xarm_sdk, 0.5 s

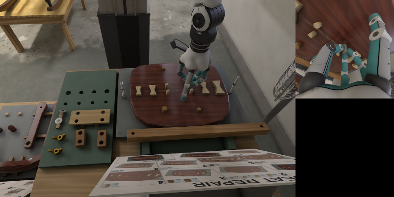R 485 266 922, 3 0 -100, 16 99 0, 7, tips 0 -11 146, 89 -29 146, 7 9 146, -7 10 146, -89 -29 145. Base. Camera 958 70 1435, -61 4 -79, 6 100 1
arm.set_servo_cartesian([485.0, 265.5, 921.6, -180.0, 1.7, 170.7])
arm.set_gripper_position(38)
arm.move_thumb(0.0, -11.4, 145.8)
arm.move_index(88.9, -29.3, 145.5)
arm.move_middle(6.8, 9.1, 146.2)
arm.move_ring(-6.9, 9.6, 146.4)
arm.move_little(-88.8, -28.9, 144.9)
base.move(0.0, 0.0, 0.0)

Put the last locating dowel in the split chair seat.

arm.set_servo_cartesian([484.9, 265.3, 908.6, -180.0, 1.8, 170.7])
arm.set_gripper_position(0)
arm.move_thumb(0.0, -2.3, 140.6)
arm.move_index(88.8, -29.3, 145.6)
arm.move_middle(0.9, 2.0, 141.2)
arm.move_ring(-0.5, 1.2, 140.8)
arm.move_little(-89.8, -29.1, 144.7)
